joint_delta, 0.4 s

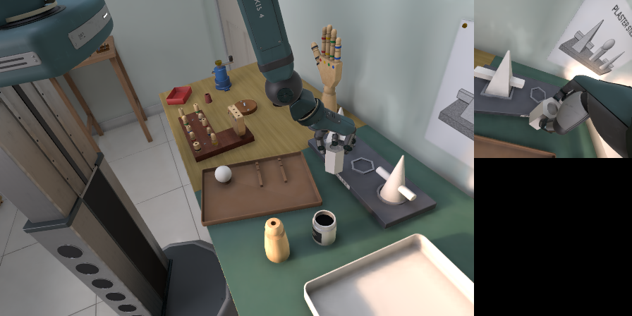R joints 4 79 91 -26 11, 621 -17 108, 2 11 -99, 98 -22 -1, 23, tips 15 20 124, 15 72 125, 6 44 63. Torso joints 941. Camera 434 -569 602, -8 76 -65, 98 -4 -17

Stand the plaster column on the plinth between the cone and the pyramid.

R484559315623506485t501519496i503480495m500500500
